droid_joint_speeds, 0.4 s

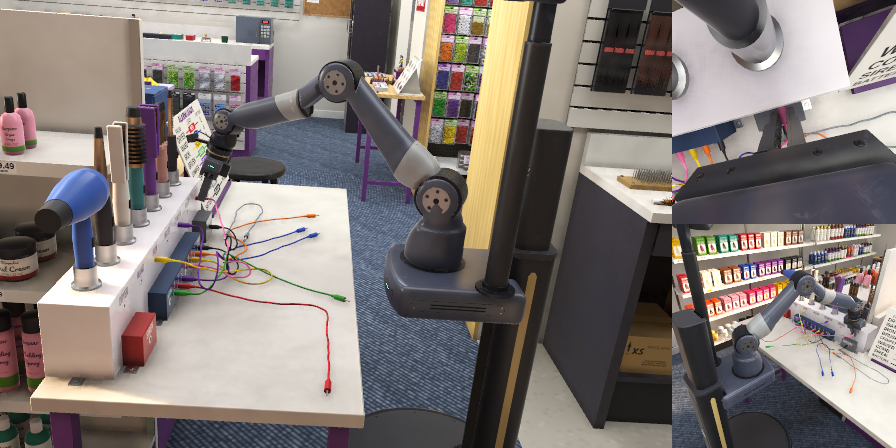R joints 21 54 56 8 53 -25, 675 -207 117, 32 0 -95, 0 -100 0, 11. Torso joints 523. Base. Camera 350 1421 661, -3 -94 -35, -100 0 7

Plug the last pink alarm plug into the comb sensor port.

[0.01, -0.04, 0.09, 0.02, -0.05, -0.02, 0.80, 0.000, 0.001, 0.000, 0.002]
